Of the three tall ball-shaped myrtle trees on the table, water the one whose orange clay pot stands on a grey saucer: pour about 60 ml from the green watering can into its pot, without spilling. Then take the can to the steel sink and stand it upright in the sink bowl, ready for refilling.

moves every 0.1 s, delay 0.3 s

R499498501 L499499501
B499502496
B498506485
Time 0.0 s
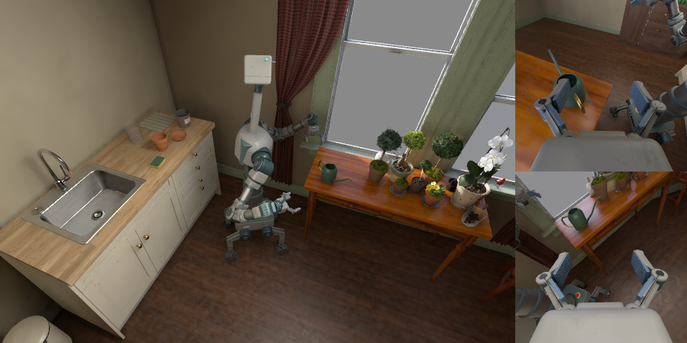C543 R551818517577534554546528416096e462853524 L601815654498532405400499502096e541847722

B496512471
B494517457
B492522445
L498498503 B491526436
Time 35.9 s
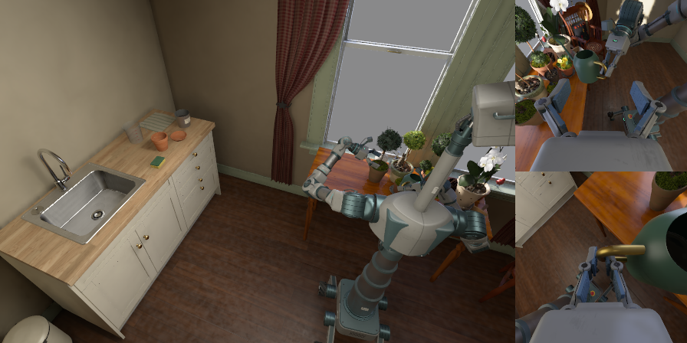C543 R702800525452567556585521548012e764808441 L669766546587533463461498408096e571787515

B498558539
R499497498 B497561542
B496565544
B496568545
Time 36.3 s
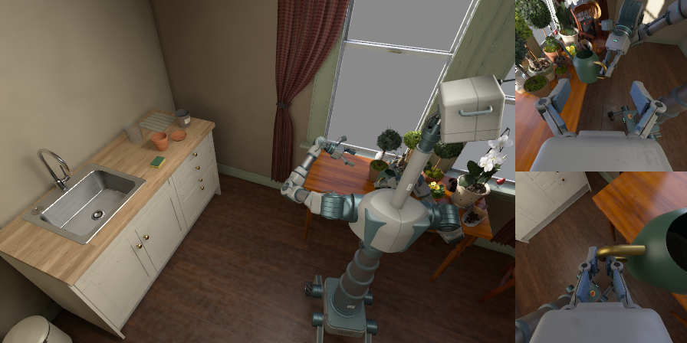C543 R666800534446567550579521558012e741808455 L630766551591533473472498404096e542787510

B496570546
B496572548
B496573549
B496573549
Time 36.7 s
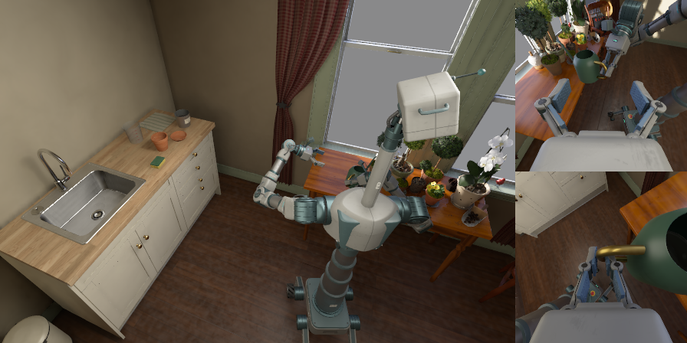C543 R624800539440567543571521568012e710808471 L586766552593532485485498401096e505787500

B496571547
R501497498502501499500 B496570546
R502497498 B496567545
B496565544
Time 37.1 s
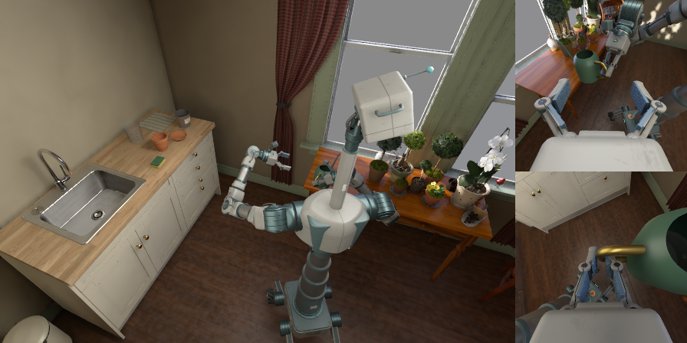C543 R582800539435567534561521576012e672807483 L543767546595532497498498400096e465787482

B496561541
B497557538
B498553535
B498547532
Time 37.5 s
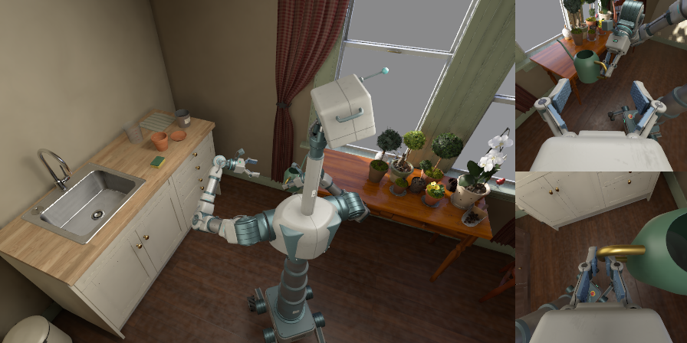C543 R533800531430568525550520584012e636808489 L493766533594532512513498401096e430787461

B498541528
B499535524
B499529519
B499522515
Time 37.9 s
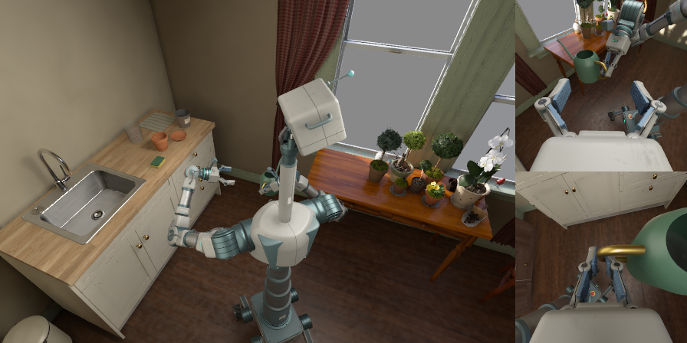C543 R501800522428568517541520589012e607807491 L461767519592532522523498403096e405787440

B500515510
B500508505
B501504502
B504504504
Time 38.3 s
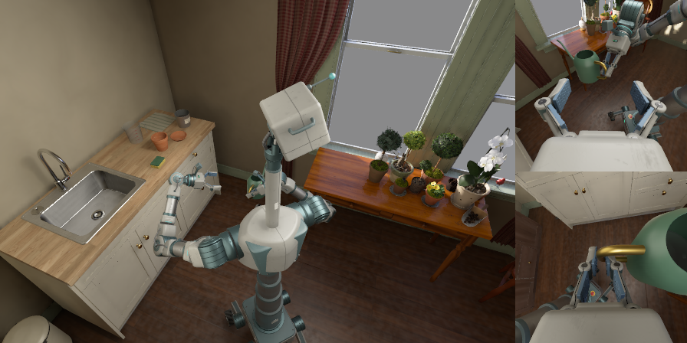C543 R485800515428568514536520591012e591807490 L445766511591532526528498404096e392787428

B509509508
B513516513
B517522518
B521527522
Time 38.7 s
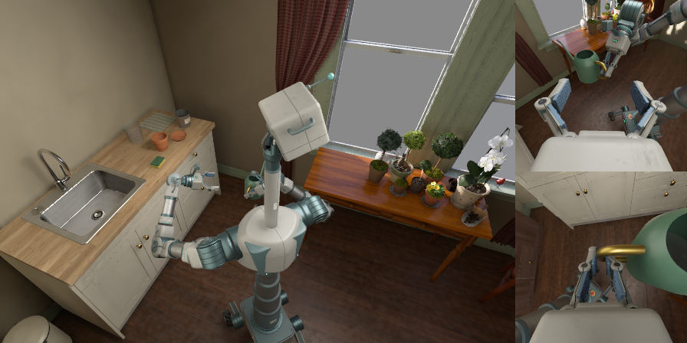C543 R483800516427567513535521591012e587807491 L443766510590533528530499405096e390787426

B525531526
B529535529
B532539533
B535543536
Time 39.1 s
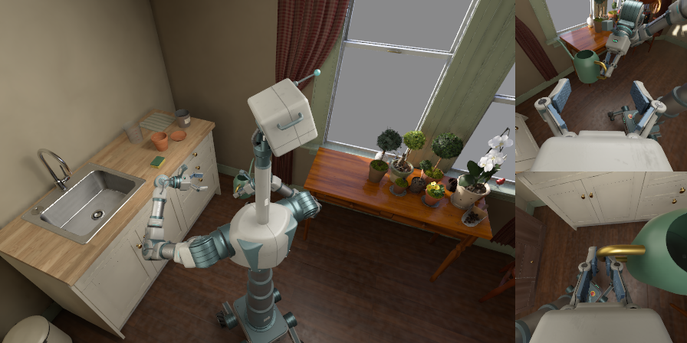C543 R464800517426567508529521593012e570808498 L425766510589533533535498406096e378787421

B538546539
B540549542
B541552544
B543554545
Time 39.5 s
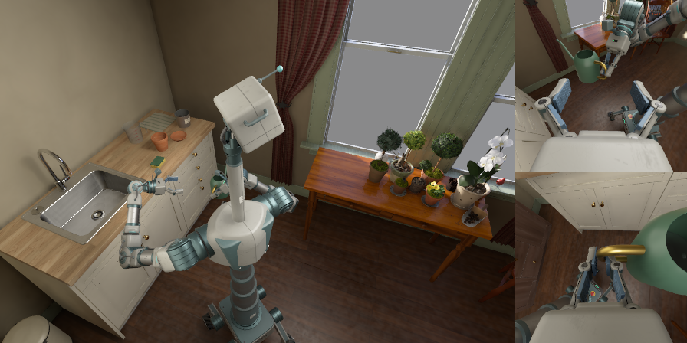C543 R431800516426567501520521596012e540808508 L393766505585533542545498411096e356787413

B544556546
B545557548
B545557548
B545557548
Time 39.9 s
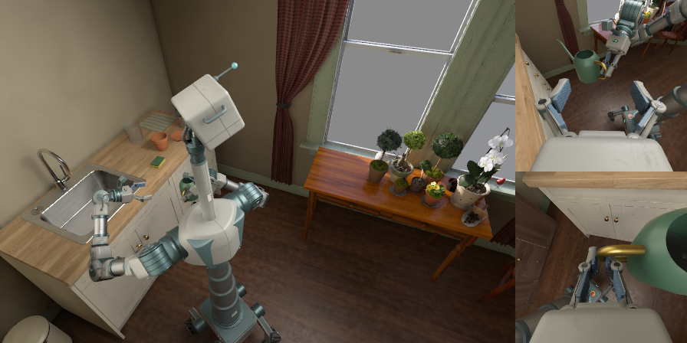C543 R389800511427567491506521598012e500808517 L353766494579533553556498417096e329787399

B544556546
B543555546
B542553545
B540551543
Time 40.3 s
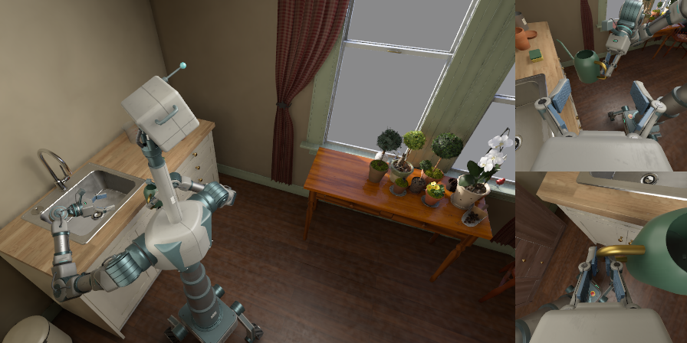C543 R345800498429567480492521598012e454808520 L311767477570532563568498426096e302787379

B539548540
B536545537
B533541534
B530537531
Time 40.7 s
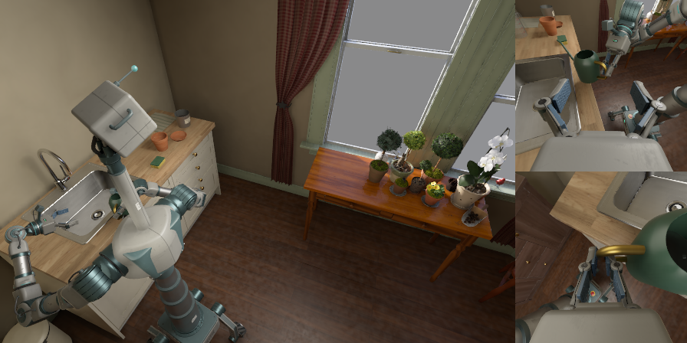C543 R306800481432567471479521596012e411808517 L276766455561532572577498436096e279787357

B526532528
B523528524
B519523520
B515518515
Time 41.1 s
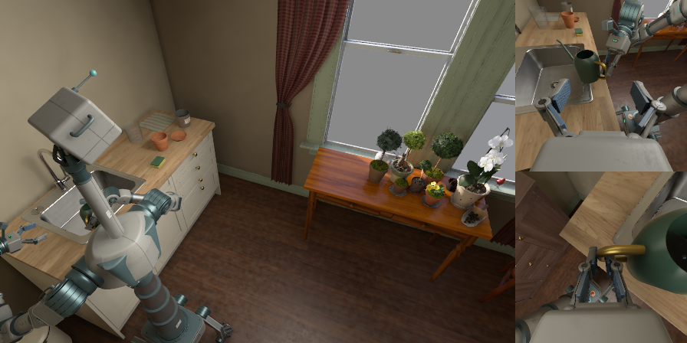C543 R278800464435568465470520593012e378808511 L250767435554532578583498444096e264787338

B510512511
B506507506
hold
hold
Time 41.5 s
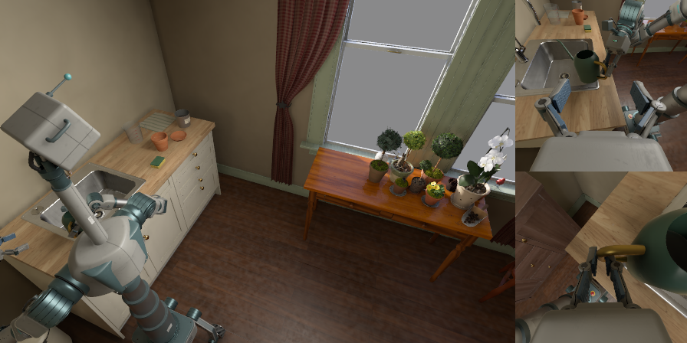C543 R264800454438568461465520591012e359807506 L238767424549532581586498449096e256787326

hold
hold
L500499498
hold
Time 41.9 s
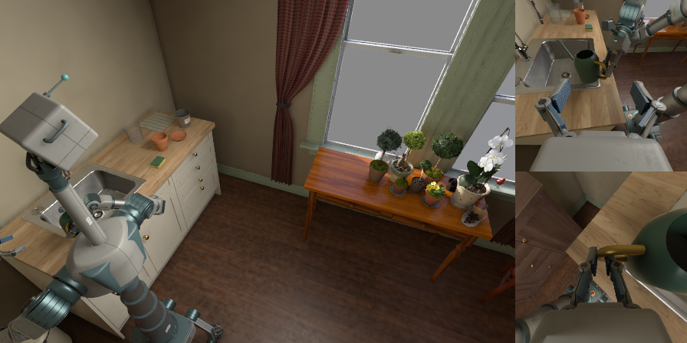C543 R263800453438567461464520591012e356807505 L237766423549532581586498449096e254787324

hold
hold
hold
hold
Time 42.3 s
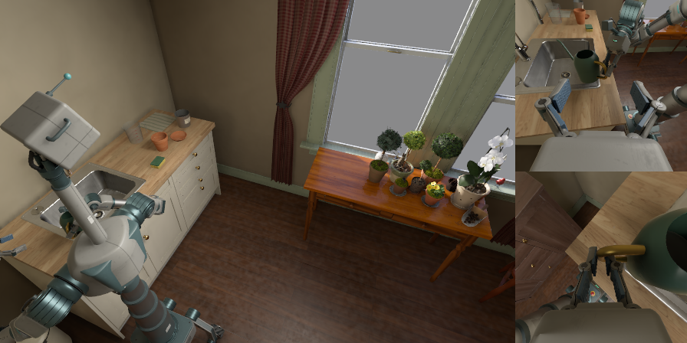C543 R263800453438567460464520591012e356808505 L237766423549532581586498449096e254787324

R500498502502501501500
R498498505502502501500
R495499509502503501500
R492500514502505501500
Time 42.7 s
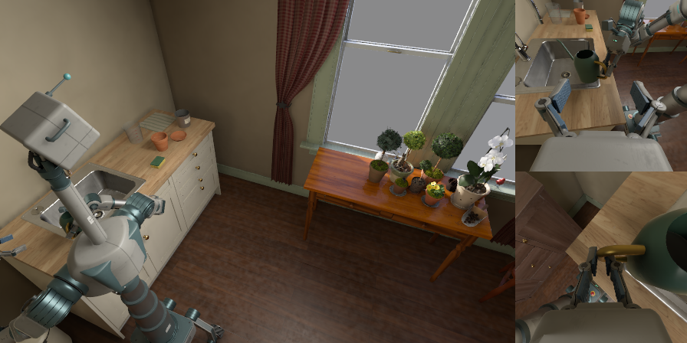C543 R263800453438567461464520591012e356808505 L237766423549532581586498449096e254787324

R489501519502507502500
R487501524502509502500
R484503529503510501500
R480503533503512501500
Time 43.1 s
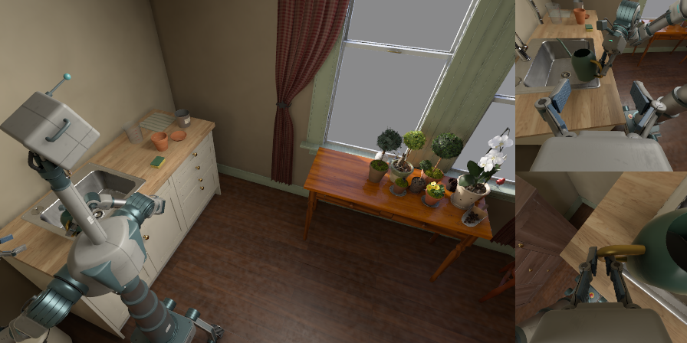C543 R259801458435568465470520593012e355807505 L237766423549532581586498449096e254787324

R479503535503513502500
R479504536503513502500
R478504537503513501500
R478503538503513501500
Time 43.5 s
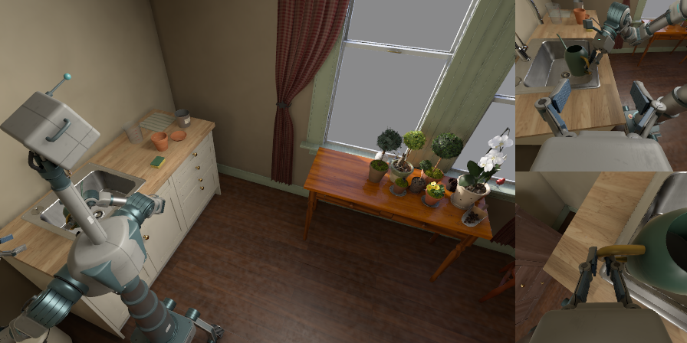C543 R252804469431568474482519597012e355807506 L237766423549532581586498449096e254787324

R478503538503513501500
R477504538503512501500
R477506536503512500500
R476508533503511500500
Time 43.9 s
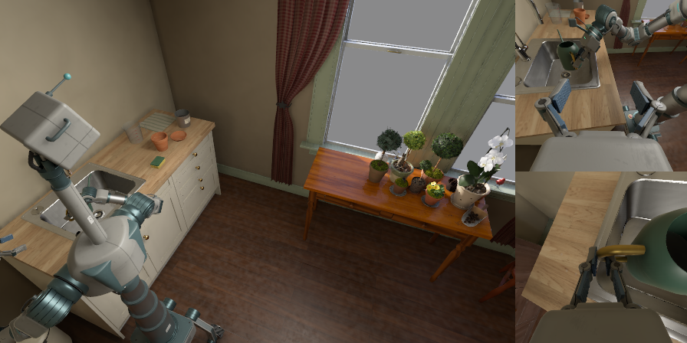C543 R241807488427567490503517598012e352806505 L237766423549532581586498449096e254787324

R475510528503509500500
R474513525504507500500
R473516520504505500500
R473518517504504500500
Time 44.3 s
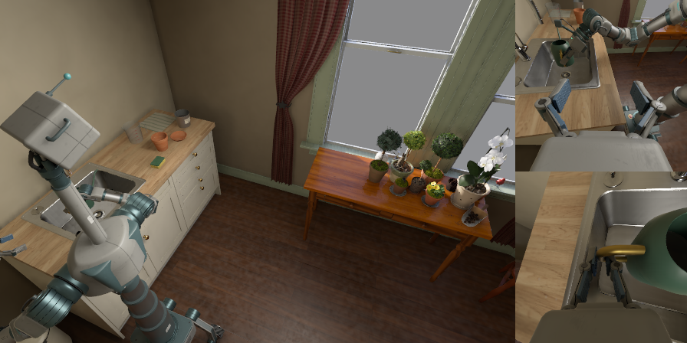C543 R231812504426567503518516597012e346805504 L237766423549532581586498449096e254787324

R475522512
R478526508504501500500
R482528506
R485529504504501499500
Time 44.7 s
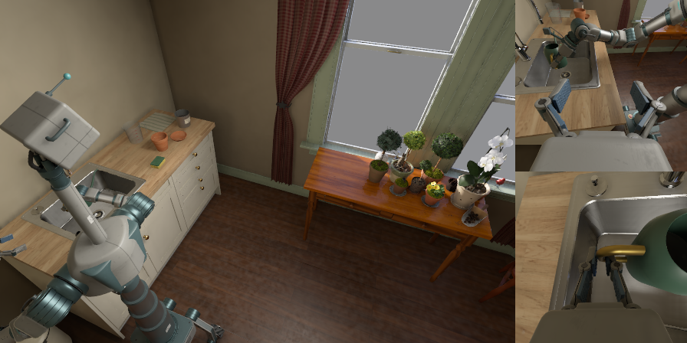C543 R218821513427567509524514596012e337803502 L237766423549532581586498449096e254787324

R490531502504501499500
R493531500
R497531499504501499500
R499530498
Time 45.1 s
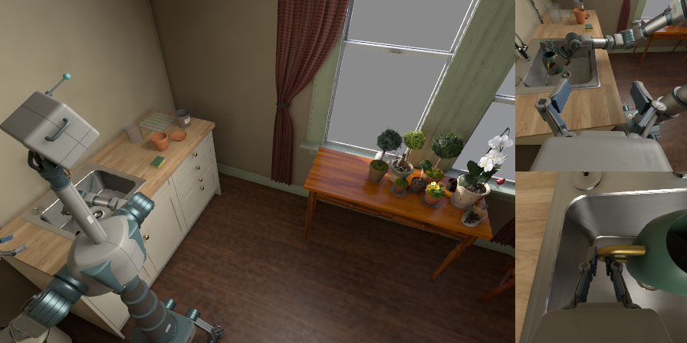C543 R210836516427568511525512596012e330803498 L237766423549532581586498449096e254787324

R500527498504500499500
R500523498
R501518498
R501514498503501499500
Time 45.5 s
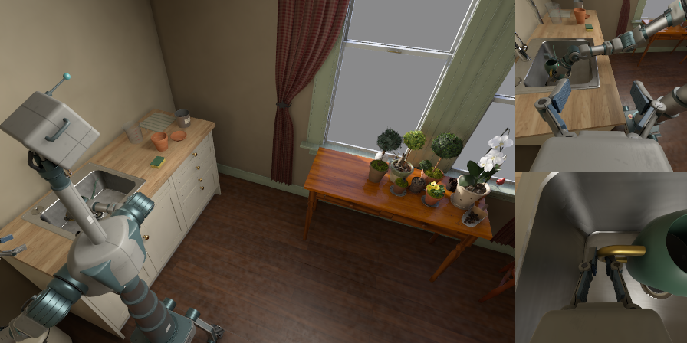C543 R209849516427568512525510596012e327804494 L237766423549532581586498449096e254787324

R501509498
R501505499503500500500
R502502499
R502500499
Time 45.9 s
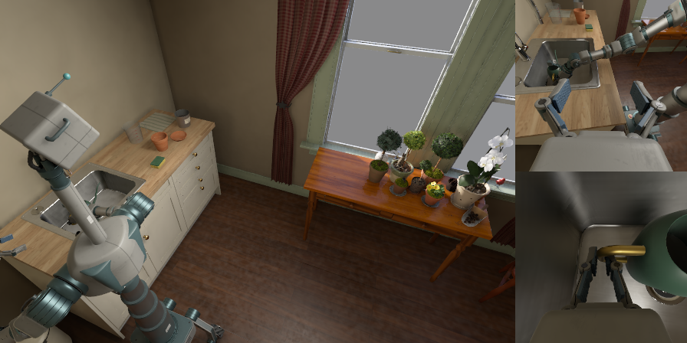C543 R208859516428568514526508596012e324804491 L237766423549532581586498449096e254787324

hold
hold
hold
R501498499499500499530
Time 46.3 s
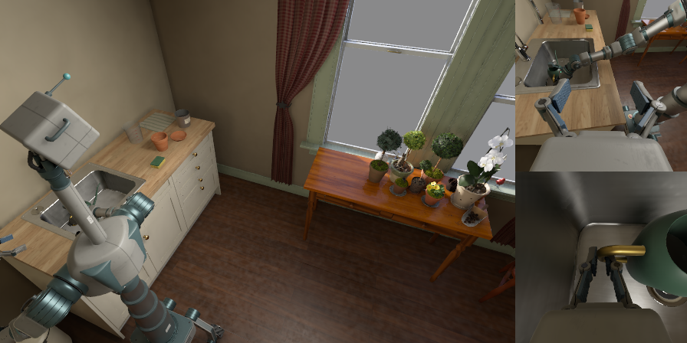C543 R208861516428568515525506597012e323804490 L237766423549532581586498449096e254787324

hold
hold
hold
R502499500
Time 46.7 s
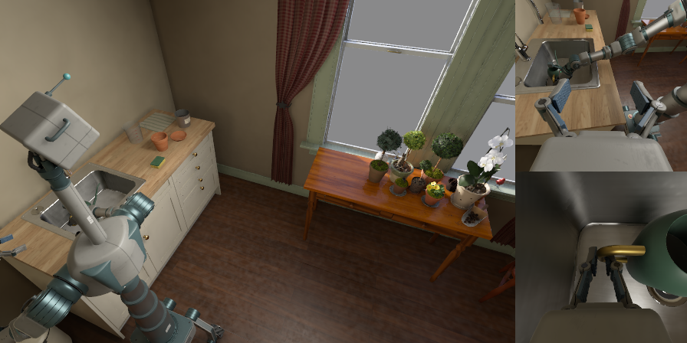C543 R208861516428568514525507597016e323803490 L237766423549532581586498449096e254787324

hold
R503497499
R505494499
R509490498
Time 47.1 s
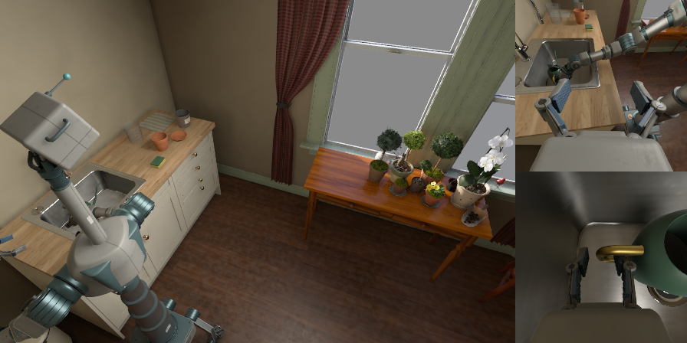C543 R208861516428568514525507597042e323803490 L237766423549532581586498449096e254787324

R514485497e515509502
R518480497
R519474496
R519467496
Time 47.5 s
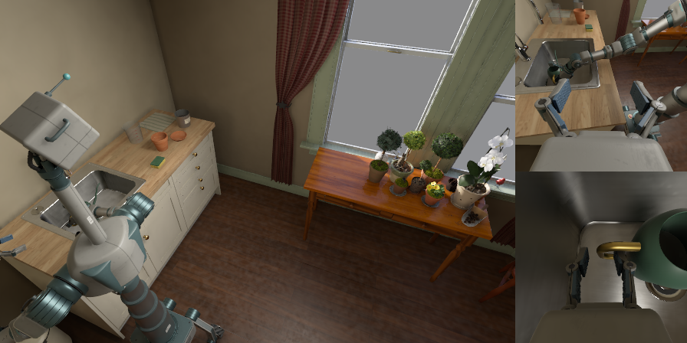C543 R210859515429569514525506597042e325805491 L237766423549532581586498449096e254787324

R517461495
R518457494500500500503
R520455492
R523454490500500500505
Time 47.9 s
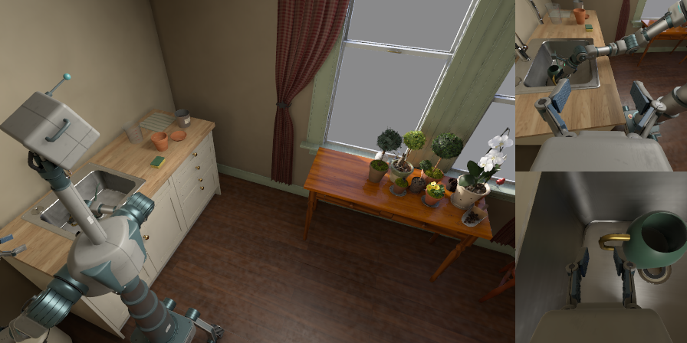C543 R217849514428568514525507597042e335809494 L237766423549532581586498449096e254787324

R527453489
R528456488500499500504
R527462489
R521470491
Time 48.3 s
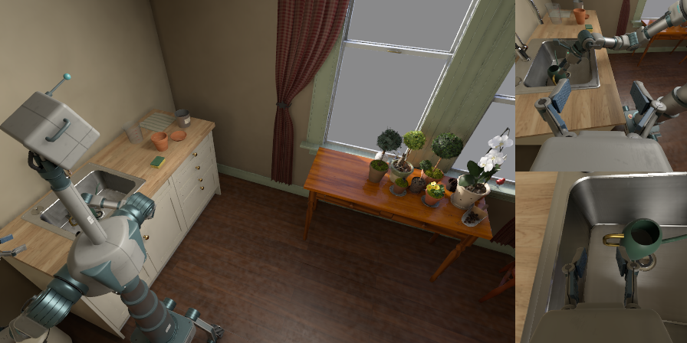C543 R227828510428568515526506596050e343809499 L237766423549532581586498449096e254787324

R514480493
R508488496
hold
R501498499500500499503
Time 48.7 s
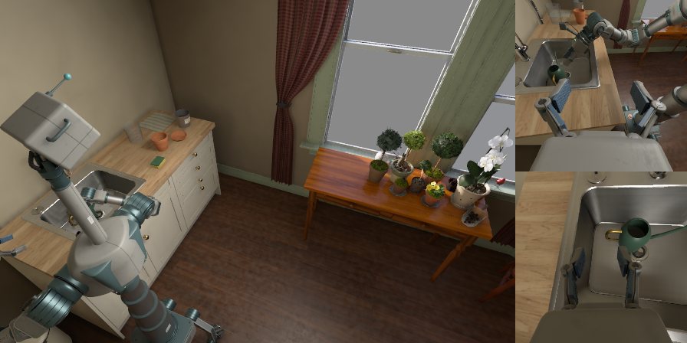C543 R236814506428568514525506597054e349807503 L237766423549532581586498449096e254787324

hold
R501498499500500500500
hold
hold
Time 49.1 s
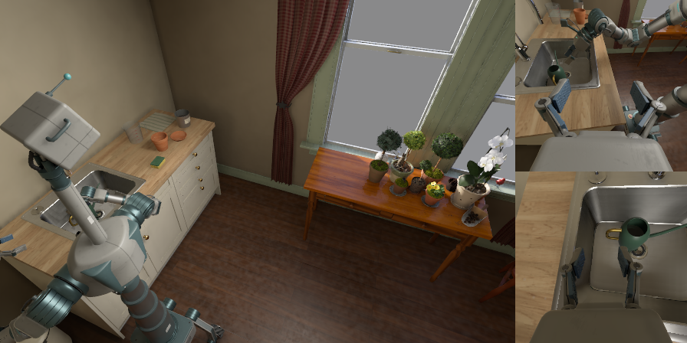C543 R238812505429569514525506597057e349807504 L237766423549532581586498449096e254787324

hold
hold
hold
hold
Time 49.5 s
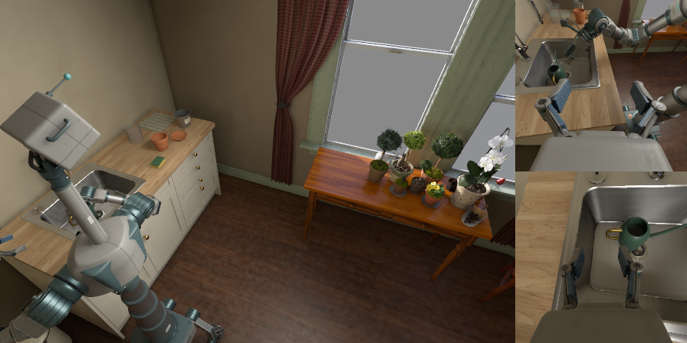C543 R238812505429569514525507597057e349807504 L237766423549532581586498449096e254787324

hold
hold
hold
hold
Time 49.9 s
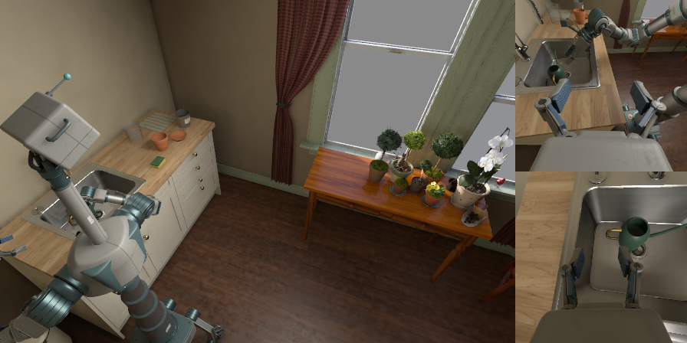C543 R238812505429569514525507597057e349807504 L237766423549532581586498449096e254787324

hold
hold
hold
hold
